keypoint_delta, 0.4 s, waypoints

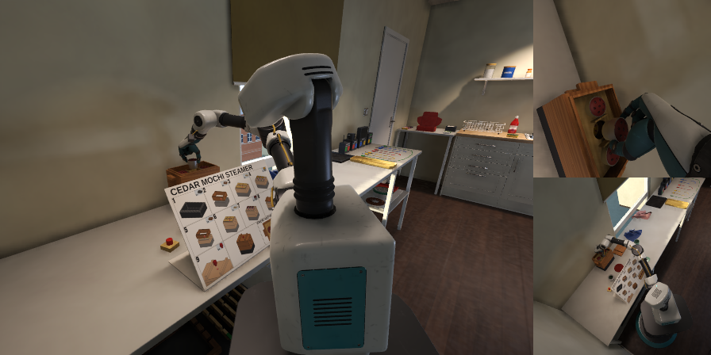R -336 302 1058, 8 94 33, -98 0 22, 27, tips 15 17 124, 15 73 125, 7 45 63, -10 42 56, -22 41 51. Base. Camera 1399, 0 34 94, 100 -1 0

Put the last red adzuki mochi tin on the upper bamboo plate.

R499521500486500502516501495t500513498i501487497m500500500r500499501l500500500 B500500500
